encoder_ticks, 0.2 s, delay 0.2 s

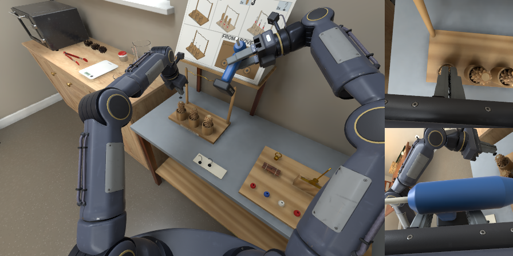R joints 3 36 17 46 31 91 -24, 565 -77 396, -1 88 -48, 60 -38 -70, 47. L joints -7 54 7 41 -17 66 -22, 717 120 173, 34 -22 -91, -54 -84 0, 2. Torso joints 391. Base. Camera 53 7 650, 67 6 -74, 9 -100 0
2078,2461,2242,2567,2395,3085,1777,47,1967,2668,2126,2515,1857,2802,1800,2,391,0,0,2048

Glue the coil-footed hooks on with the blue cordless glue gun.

2078,2461,2242,2566,2396,3085,1777,45,1976,2671,2124,2553,1857,2761,1801,0,391,0,0,2048
